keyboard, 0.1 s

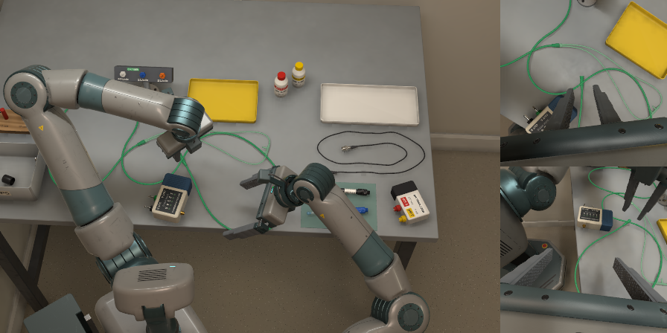R -47 1539 818, -63 76 18, 27 0 96, 128. L -182 1555 992, -10 96 27, 79 -9 60, 40. Camera 1634, -1 85 52, 100 1 0

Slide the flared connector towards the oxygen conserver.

L> f2 s1 e1 j1
